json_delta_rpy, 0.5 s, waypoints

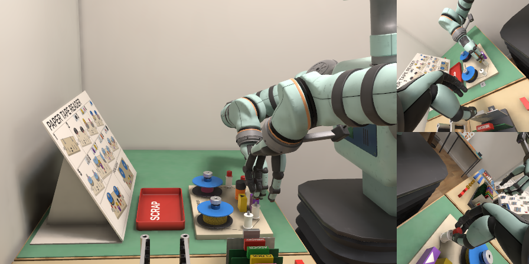R 312 -30 80, 0 0 -100, -1 100 0, 9, tips 13 27 104, 20 49 105, 5 48 105. L 352 172 172, 0 0 -100, -35 94 0, 33, tips 13 -17 104, 18 -62 105, 3 -62 105. Base. Camera 530 802 438, -9 -97 -25, -100 8 3

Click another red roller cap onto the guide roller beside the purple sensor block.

{"right": {"position": {"x": 1.0, "y": 1.8, "z": -11.9}, "rotation": {"roll": 0.4, "pitch": 0.2, "yaw": 0.0}, "grip": 0.00, "thumb": {"thumb_x": 0.1, "thumb_y": 5.5, "thumb_z": -1.9}, "index": {"index_x": -0.5, "index_y": -2.2, "index_z": -0.7}, "middle": {"middle_x": -0.1, "middle_y": -3.5, "middle_z": -1.6}}, "left": {"position": {"x": -0.2, "y": -0.1, "z": 0.0}, "thumb": {"thumb_x": 0.1, "thumb_y": 0.2, "thumb_z": 0.0}, "index": {"index_x": 0.0, "index_y": -0.1, "index_z": 0.0}, "middle": {"middle_x": 0.0, "middle_y": -0.1, "middle_z": 0.0}}, "base": {"forward": 0.0, "left": -0.2, "turn_left": 0.0}}
